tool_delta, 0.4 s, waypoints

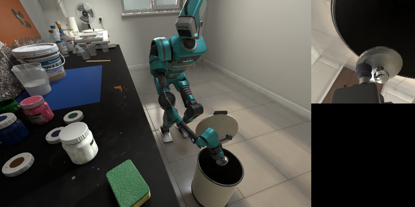R 343 698 434, 51 82 -28, -42 51 75, 0. Camera 1106, -2 57 82, 100 4 0

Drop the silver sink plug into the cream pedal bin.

R501500500500500500540
